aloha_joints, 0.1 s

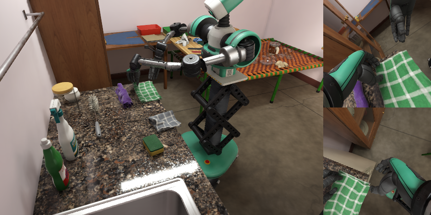R joints 50 76 -61 132 58 -73 163, 422 -214 163, 43 61 -67, 0 -74 -67, 56, tips 14 11 124, 21 82 125, 4 83 125, -12 83 122, -28 85 109. L joints 81 -2 -80 45 103 -62 -52, 545 -145 175, -1 -2 -100, 1 100 -2, 30, tips 15 -24 124, 21 -69 125, 4 -69 125, -13 -70 122, -28 -72 109. Torso joints 295. Base. Camera 803 1080 826, -27 -77 -57, -94 34 -1
[1.421, -0.040, -1.401, 0.786, 1.795, -1.087, -0.900, 0.31, 0.015, -0.024, 0.124, 0.021, -0.069, 0.125, 0.004, -0.069, 0.125, -0.013, -0.070, 0.122, -0.028, -0.072, 0.109, 0.878, 1.325, -1.071, 2.302, 1.011, -1.267, 2.850, 0.58, 0.014, 0.011, 0.124, 0.021, 0.082, 0.125, 0.004, 0.083, 0.125, -0.012, 0.083, 0.122, -0.028, 0.085, 0.109, 0.295, 0.000, 0.000, 0.000]

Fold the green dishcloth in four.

[1.435, -0.057, -1.468, 0.754, 1.850, -1.054, -0.925, 0.32, 0.015, -0.024, 0.124, 0.021, -0.069, 0.125, 0.004, -0.069, 0.125, -0.013, -0.070, 0.122, -0.027, -0.072, 0.109, 0.878, 1.326, -1.070, 2.303, 1.012, -1.268, 2.850, 0.59, 0.015, 0.011, 0.124, 0.021, 0.082, 0.125, 0.004, 0.083, 0.125, -0.012, 0.083, 0.122, -0.028, 0.085, 0.109, 0.294, 0.000, 0.000, 0.000]
